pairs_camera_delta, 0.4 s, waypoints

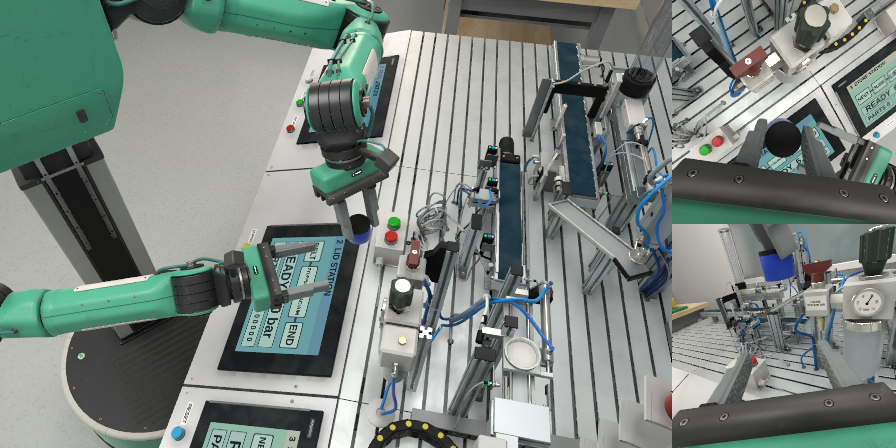R -37 75 975, 95 -18 25, 29 75 -59, 76. L 39 1 895, 19 81 55, -84 43 -34, 39. Camera 1017, 0 -62 -78

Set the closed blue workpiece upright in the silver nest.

R: position x=-38 y=+7 z=-10 rotation rx=+0.1 ry=+0.2 rz=-0.2 grip=+3 | L: position x=+53 y=-3 z=-64 rotation rx=+0.1 ry=-3.0 rz=-3.4 grip=-39
